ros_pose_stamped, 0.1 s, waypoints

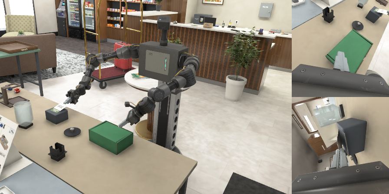R 669 -465 101, 96 23 -17, -17 1 -98, 0. L 762 144 175, 33 -63 -71, -88 -47 0, 0. Base. Camera 1729 908 904, -78 -48 -40, -55 84 5
right_pose: {position: {x: 0.6690, y: -0.4651, z: 0.1015}, orientation: {x: -0.588, y: 0.488, z: -0.388, w: 0.515}}
right_gripper: {position: 0.0002}
left_pose: {position: {x: 0.7623, y: 0.1442, z: 0.1753}, orientation: {x: 0.791, y: -0.477, z: 0.329, w: 0.197}}
left_gripper: {position: 0.0000}
base: {forward: 0.0000, left: 0.0000, turn_left: 0.000}

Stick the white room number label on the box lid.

right_pose: {position: {x: 0.6623, y: -0.4591, z: 0.1398}, orientation: {x: -0.588, y: 0.487, z: -0.389, w: 0.515}}
right_gripper: {position: 0.0005}
left_pose: {position: {x: 0.7616, y: 0.1445, z: 0.1758}, orientation: {x: 0.791, y: -0.477, z: 0.330, w: 0.197}}
base: {forward: -0.0009, left: 0.0000, turn_left: 0.000}
